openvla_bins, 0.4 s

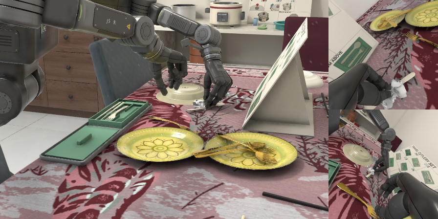R 13 -60 1175, 14 87 46, 62 -44 65, 24, tips 15 28 125, 24 66 126, 6 66 125, -10 41 66, -22 39 60. L 144 -20 1402, -22 93 28, -54 -36 76, 0, tips 19 -39 126, 25 -50 125, 6 -42 123, -10 -43 56, -22 -42 51. Base. Camera 1197, -1 -95 -32

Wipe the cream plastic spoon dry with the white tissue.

128 128 128 128 128 128 62 128 128 128 128 128 128 128 128 128 128 128 128 128 128 128 116 131 121 128 128 128 0 128 128 128 128 128 128 128 128 128 128 128 128 128 128 128 128 128 128
